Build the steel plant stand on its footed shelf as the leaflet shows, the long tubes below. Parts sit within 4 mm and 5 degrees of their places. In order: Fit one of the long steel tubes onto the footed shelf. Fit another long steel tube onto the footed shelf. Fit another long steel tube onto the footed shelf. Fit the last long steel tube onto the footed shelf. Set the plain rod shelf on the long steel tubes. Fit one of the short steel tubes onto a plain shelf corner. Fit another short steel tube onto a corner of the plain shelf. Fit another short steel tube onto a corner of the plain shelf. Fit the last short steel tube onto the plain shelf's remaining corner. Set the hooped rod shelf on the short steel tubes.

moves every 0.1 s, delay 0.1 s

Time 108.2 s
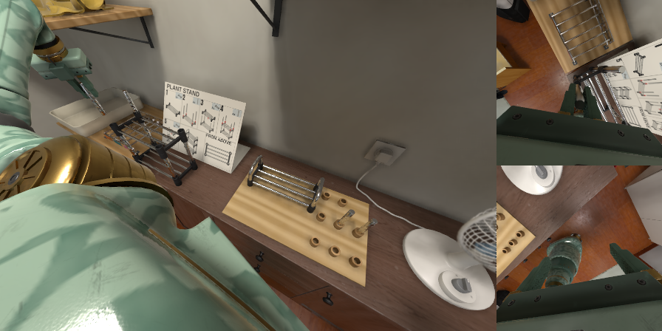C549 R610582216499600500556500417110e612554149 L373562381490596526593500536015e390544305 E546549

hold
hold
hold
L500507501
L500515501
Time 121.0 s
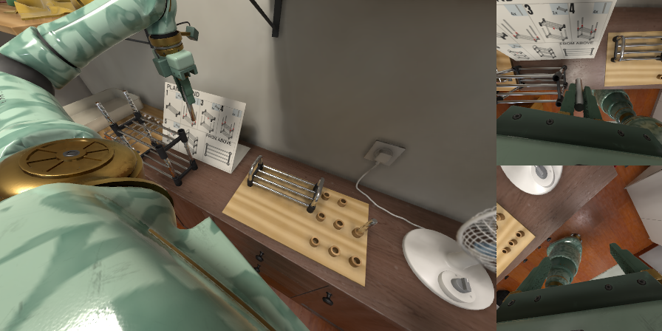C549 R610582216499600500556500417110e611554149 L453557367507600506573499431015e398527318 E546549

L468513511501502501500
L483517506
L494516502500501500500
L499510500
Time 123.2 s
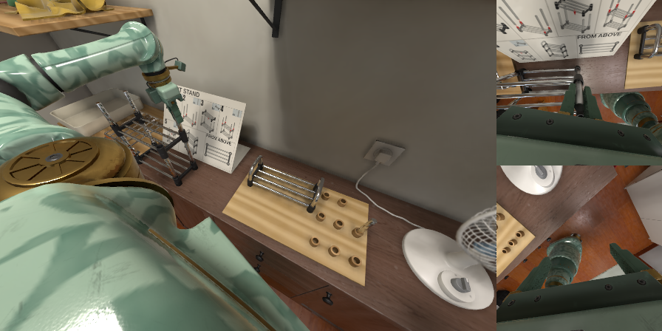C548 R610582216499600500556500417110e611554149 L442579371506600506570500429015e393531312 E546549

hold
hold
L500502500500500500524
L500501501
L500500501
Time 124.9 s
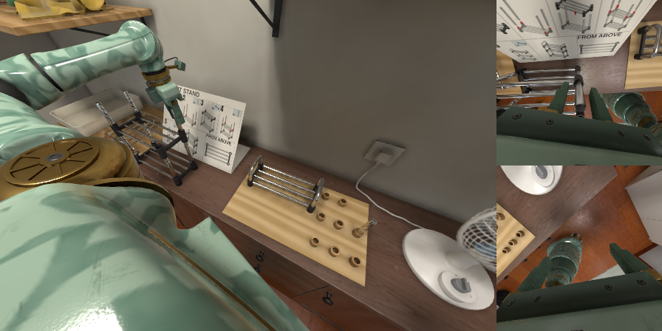C549 R610582216499600500556500417110e612554149 L442578371506600506571500429039e394531312 E546549

L521470505500498500500
L534476501500497501500
L544486493500497501500
L549497485500497500500
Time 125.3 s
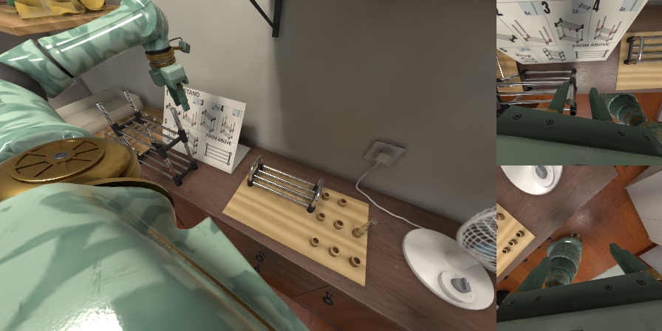C549 R610582216499600500556500417110e612554149 L453566372505600507573500432039e401530322 E546549

L549505479500496500500
L548510476500496500500
L547512474499496499500
L546513473499496499500
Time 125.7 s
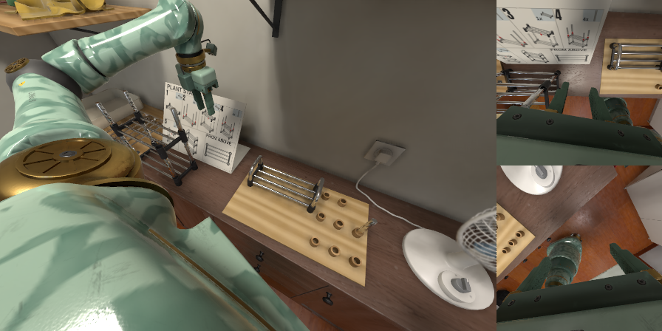C549 R610582216499600500556500417110e612554149 L475568363505600507577501436039e410533331 E546549

L546513473500496500500
L546513473500495500500e533510522
L546513472499495499500
L545512472500495499500
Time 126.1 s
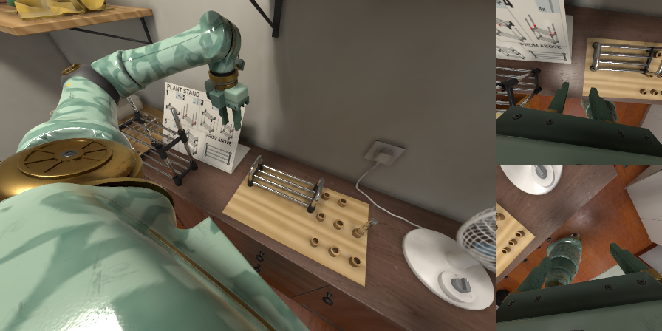C549 R610582216499600500556500417110e612554149 L494574352504600507581501442039e424538340 E546549

L545512472500495500500
L546510472500495500500
L546509472500495500500
L546508472500495499500
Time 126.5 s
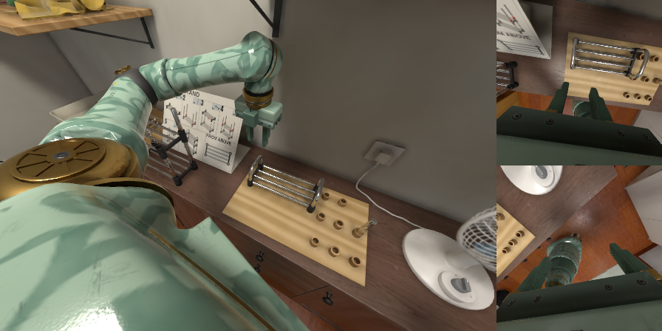C549 R610582216499600500556500417110e612554149 L512579341504600508585501447039e440540346 E546549

L546508472499495499500
L546506472499495499500
L547505473500495499500
L547505473500496500500e555502493
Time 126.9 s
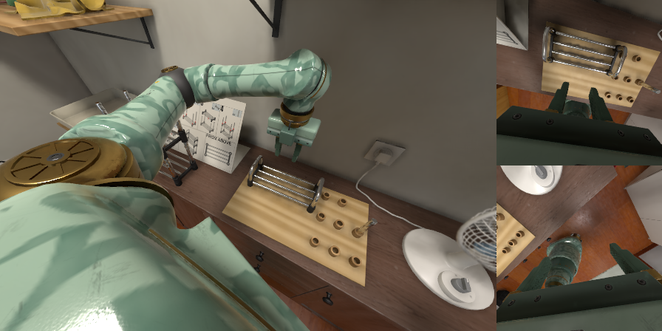C549 R610582216499600500556500417110e612554149 L535583328504600508589500454039e469541348 E546549

L547504473500496500500e554503489
L548504474500495499500e551502485
L548504474500495499500e549501481
L548505474500496499500e547502478
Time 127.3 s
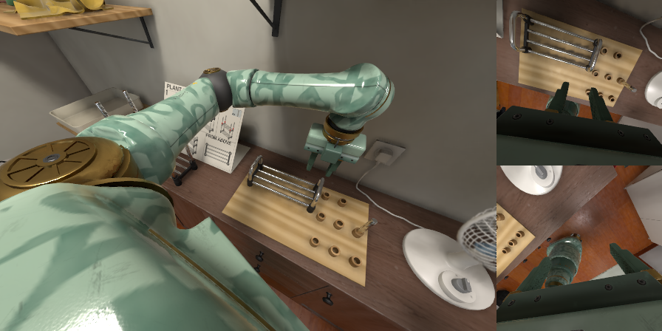C549 R610582216499600500556500417110e611554149 L555585316502600508592501461039e492541341 E546549

L548507475500496499500e546504474
L547510476500496499500e543507471
L546514476499496499500e541510467
L544521478499496499500e537514465
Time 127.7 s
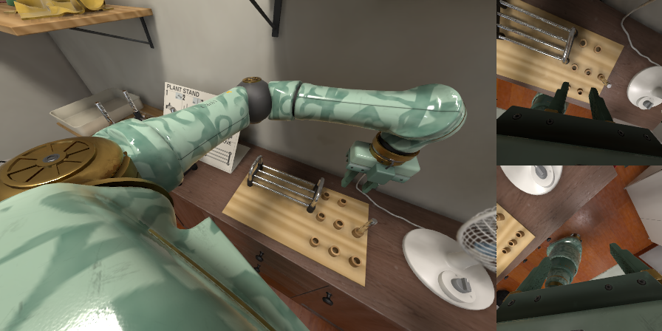C549 R610582216499600500556500417110e611554149 L576588305502600508594501466039e512543328 E546549

L541527481500497499500e532518463
L532533486500497499500
L522535491
L511529497500499498500
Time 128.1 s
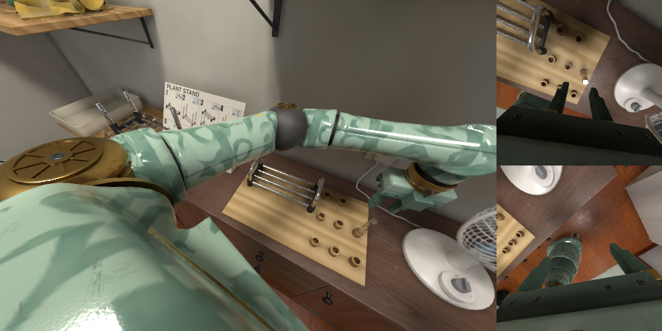C549 R610582216499600500556500417110e611554149 L590599298501600508596501471039e521549316 E546549

L503520500
L500511502
hold
L499500501500499500500
